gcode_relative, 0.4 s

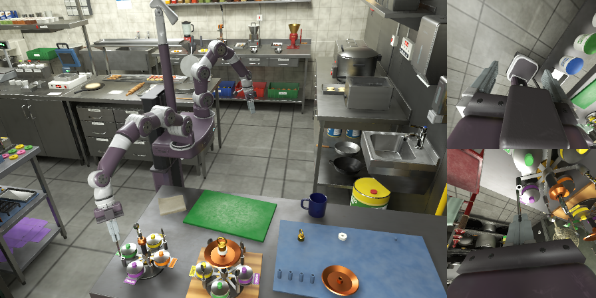R 21 -790 198, 29 -33 -90, 74 67 -1, 5. L 317 387 234, 19 -11 -98, 32 -93 16, 94. Base. Camera 664 -1504 1041, -24 83 -50, 97 25 -5

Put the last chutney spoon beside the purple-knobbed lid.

T1 G91 G1 X5.1 Y1.6 Z-5.6 A0.0 B0.0 C0.0 S0.0
T2 G91 G1 X-0.2 Y-0.5 Z0.2
